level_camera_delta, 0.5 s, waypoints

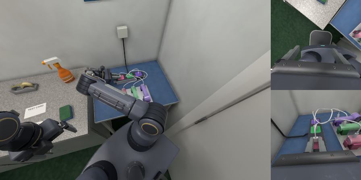R -138 670 560, 90 37 24, 25 0 -97, 15. L -286 430 40, 0 100 0, 69 0 72, 110. Base. Head -45 58. Camera 738, 0 85 53, 100 0 0

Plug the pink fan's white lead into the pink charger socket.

R500509499500500501485 L500500500 B500500500 E501500
